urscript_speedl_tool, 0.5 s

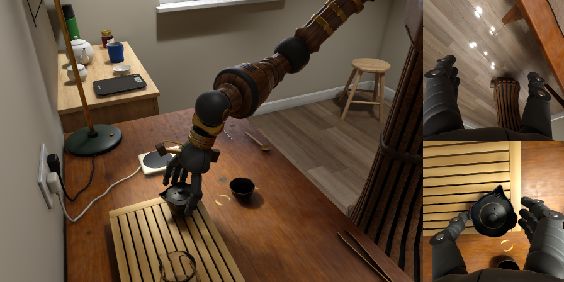R -86 531 583, -35 93 -14, -38 -1 92, 95, tips 0 -57 145, 23 56 147, 0 56 147, -23 56 146. L 652 533 143, 0 100 0, -92 0 39, 126, tips 0 76 145, 23 -74 147, 0 -74 147, -23 -74 147. Camera 628, -1 54 84, 100 3 0

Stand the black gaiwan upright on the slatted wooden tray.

speedl(in_tool([0.008, 0.001, -0.041, 0.00, 0.00, 0.00]), a=5) # right
rq_move(41) # right
set_thumb([0.000, -0.010, 0.000]) # right
set_index([0.000, 0.010, 0.000]) # right
set_middle([0.000, 0.010, 0.000]) # right
set_ring([0.000, 0.010, 0.000]) # right
speedl(in_tool([0.000, 0.000, 0.000, 0.00, 0.00, 0.00]), a=5) # left
rq_move(0) # left
set_thumb([0.000, 0.000, 0.000]) # left
set_index([0.000, 0.000, 0.000]) # left
set_middle([0.000, 0.000, 0.000]) # left
set_ring([0.000, 0.000, 0.000]) # left
